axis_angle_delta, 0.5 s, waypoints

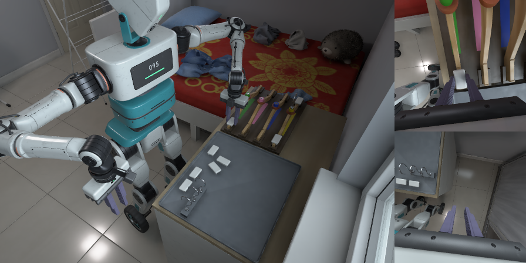R 398 -404 1028, 0 0 -100, 17 -99 0, 26. L 317 316 835, 0 0 -100, 99 15 0, 33. Base. Camera 871 -559 1772, -48 53 -70, 75 66 -2

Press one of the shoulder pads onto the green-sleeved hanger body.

right position: 0.1 0.0 0.0
left position: 0.0 0.0 -1.8; rotation: -0.39 0.88 0.25 0.1; gripper: 2.3
base: 0.0 0.0 0.0
